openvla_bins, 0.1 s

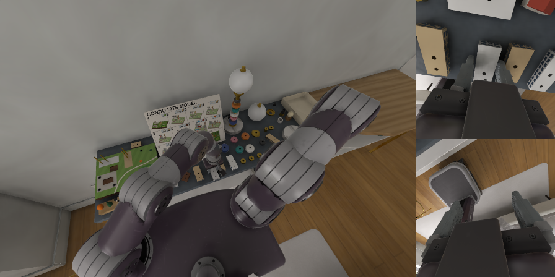R 297 201 744, 1 55 83, 100 -8 4, 94. L 26 174 907, 0 55 83, 94 -29 19, 42. Base. Camera 870, 0 -55 -83

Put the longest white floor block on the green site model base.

128 128 128 128 128 128 255 128 128 129 128 128 128 115 128 128 128
